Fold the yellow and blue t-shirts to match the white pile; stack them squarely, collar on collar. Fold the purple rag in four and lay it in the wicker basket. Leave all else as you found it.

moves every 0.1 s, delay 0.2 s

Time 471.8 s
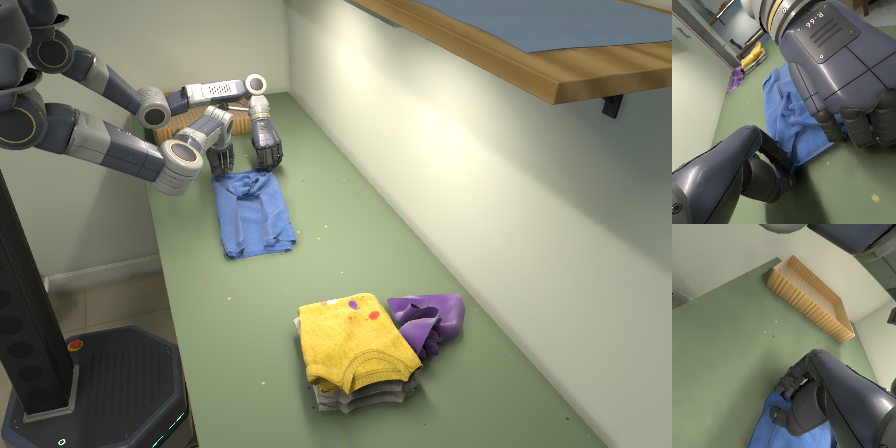C535 R417695598500600498474502597015t515524624i521552626m504555626r488553622l472553610e418636498 L449695609501600496466504594007t515464625i521446626m504438625r487452622l472446609e374648608

Rt500506500i500499500m500498499r500497499 Lt500494500i499502499
Rt501510499i500498500m501499499 Lt500493499i499503499m500499500r500498500
Rt501515497i499495498m501498498 Lt500492497i499506498m500501500r500496500l500497500
Rt501515497i499494498m501497499 Lt501489496i499509497m500503500
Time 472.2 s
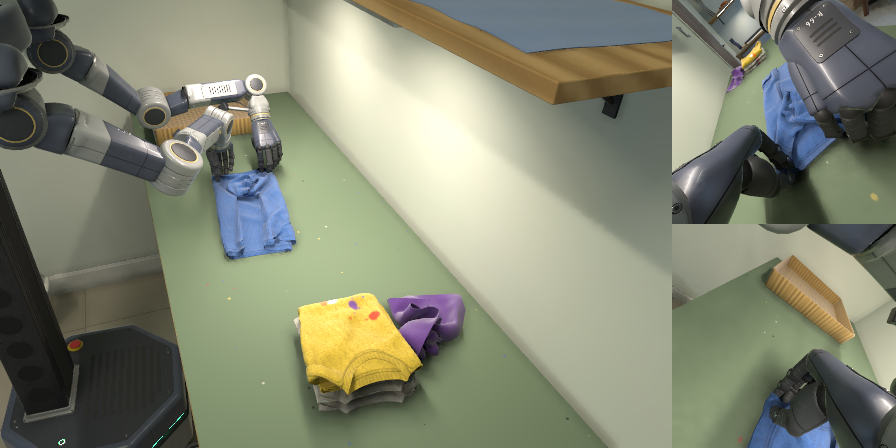C535 R416695598500600498474502597009t515525625i521548625m504550625r487548622l473549609e418636498 L449695609501600497466504594005t515461626i522447626m504437625r487453621l472451609e373648608

Rt501513497i499496498m500496499 Lt502487495i499510496
hold
hold
Lm501502499
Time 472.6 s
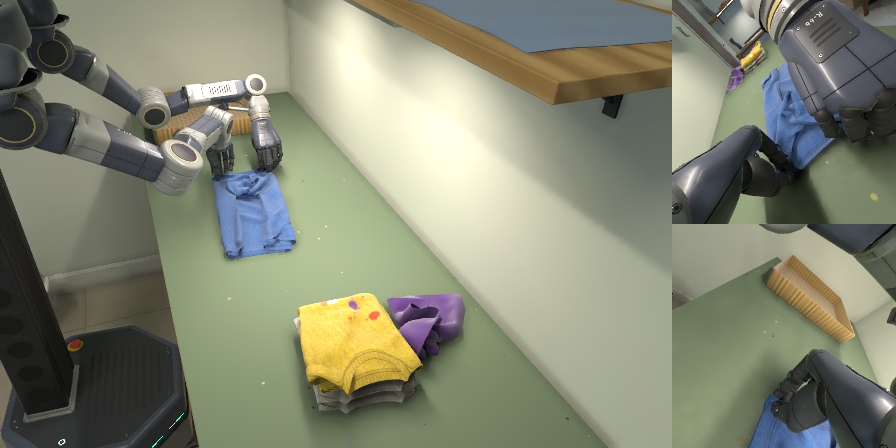C535 R417695598500600498474502597001t515531624i520546624m504548624r487547621l473549609e418636498 L449695609501600497466504594003t514461625i521448626m504438625r487449621l472448609e374648608

hold
R499500499t501513496i500493497m500498499 Lt502485495i499511496m500503499
R499498498t502516495i500491497m500497499 L499498499501499500500t502482493i498513495m500503499
R500494498501500500500t502517495i499491496 L499495498502499500500t502481493
R500490497502501500500m501496499 L499490497502500501500m500503499
R500486496503501501500t502517495 L499486496503500501500t503482493
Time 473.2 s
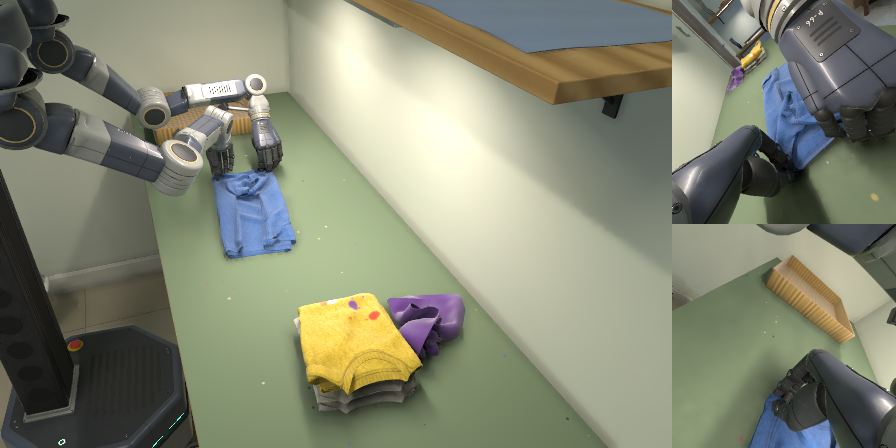C535 R417695598500600499474502597000t515533624i522546624m504547624r487547621l473549609e419636497 L449694609501600497465503594001t514459625i521448626m504439624r487449621l472448609e373649608

R500485496503501501500 L500484496503499501500r500501500
R500486496503501501500m500496498 L500485496503499501500i499514495l500501500
R500488497503500501500t502516495 L500488497
R499492498 L500492497502500501500t504483493
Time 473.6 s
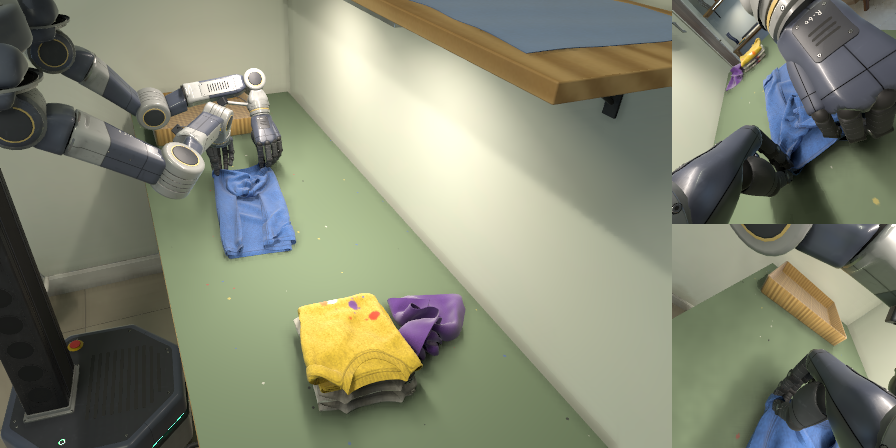C535 R417689597499600503475497597000t515534624i520548625m505546625r487547621l473549609e420637493 L449689608500600501465499594000t513458624i521447626m504442624r487450621l472448609e373648608

R499496498 L500495498t504482493
hold
hold
hold
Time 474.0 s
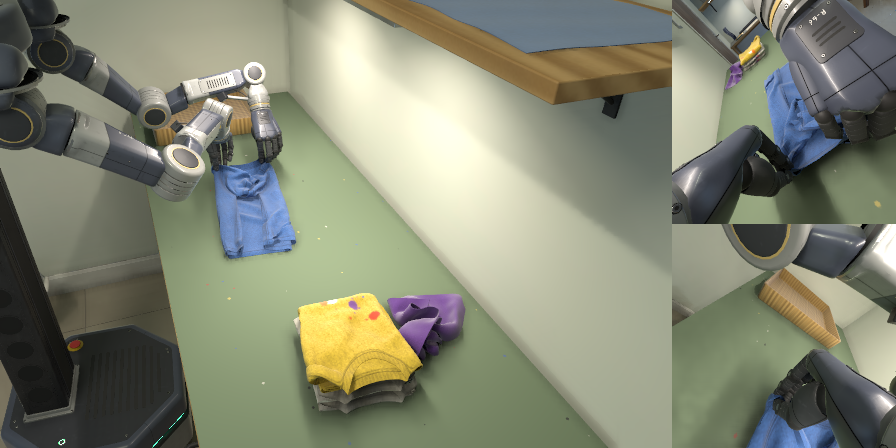C535 R417686596499600505475495597000t515534624i520548625m504546625r487547621l473549609e421637492 L450686608498600504465496593000t513458624i520448626m504442624r487450621l472448609e374648608

hold
hold
L499499498
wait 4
R501494496502501500500 L501494495501499500500
R502488491503501500500 L502488491
R503483485504501501500 L503483485503499501500
R504480481504501501500e505500478 L504480482504498502500
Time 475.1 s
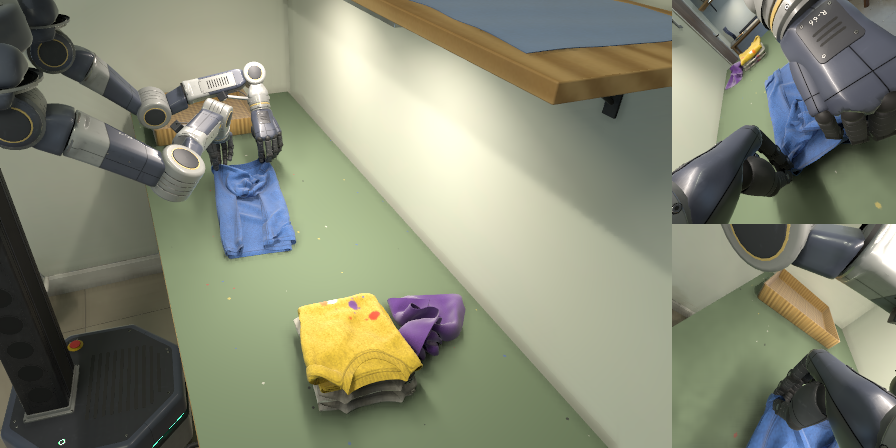C535 R417685595499600506476494597000t515534624i520548625m504546625r487547621l473549609e421637489 L450684606498600504464495593000t513458624i520448626m504442624r487450621l472448609e374648607

R505480479504500501500e505500476 L505480480504498502500
R505481479505500501500e502503476 L505481479504498501500
R505483479505501502500e499505475 L505483478504498501500
R505485477504501501500 L505484477503498502500
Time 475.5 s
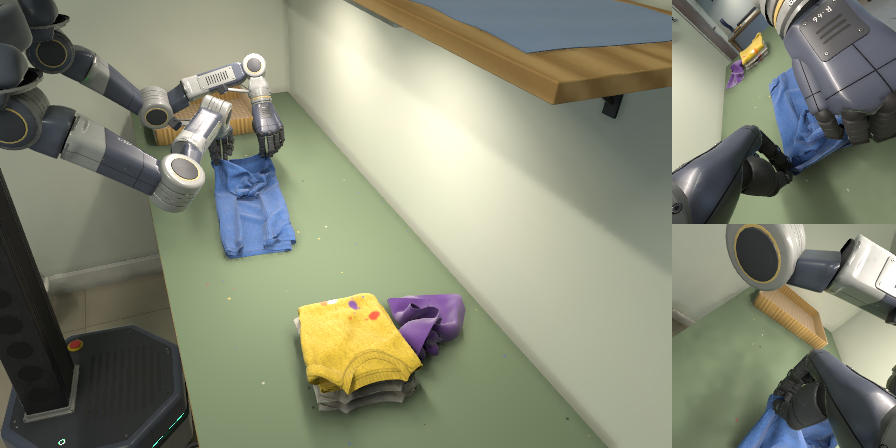C535 R419676588497599513477487596000t514534624i520548625m504546625r487547621l473549609e423638478 L452676599496599510462489592000t513458624i520448626m504442624r487450621l472448609e377647605

R505487476504500501500 L506486476503498502500
R506488475504500501500 L506487475503498501500e510492495
R507488474503501501500 L506488474503498501500
R506490475503501501500 L506489475503498501500
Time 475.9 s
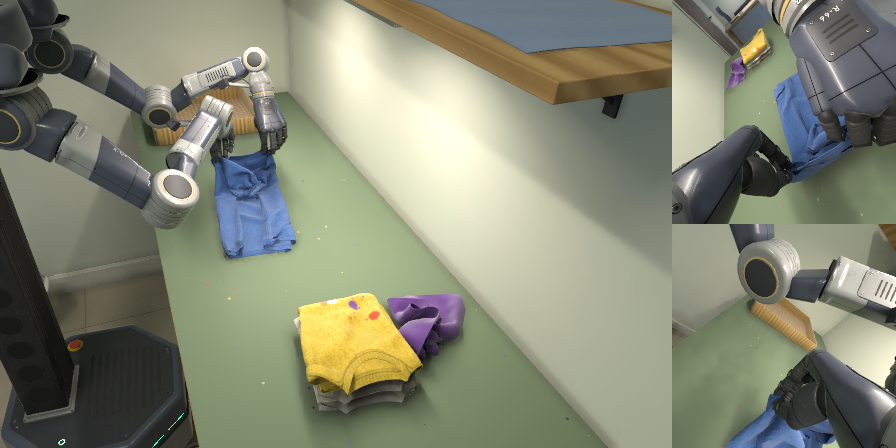C535 R422670578496598520478479595000t514534624i520548625m504546625r487547621l473549609e420641467 L455670589493599515459483590000t513458624i520448626m504442624r487450621l472448609e382644602

R505493479503500501500 L505492479
R503495485502500501500 L503495485501499500500
R501497492 L501498492
L500499498
